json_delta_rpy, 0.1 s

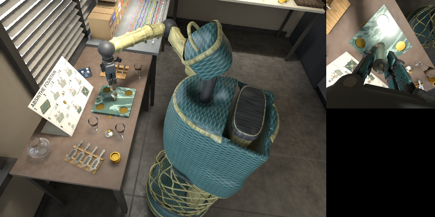R 630 -148 968, 0 0 -100, -75 66 0, 29. Base. Camera 34 593 1869, 19 -59 -78, -92 -39 7

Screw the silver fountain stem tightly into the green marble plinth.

{"arm": {"position": {"x": -0.3, "y": 0.2, "z": -3.1}, "rotation": {"roll": -0.1, "pitch": -0.1, "yaw": 0.2}, "grip": 0.00}}
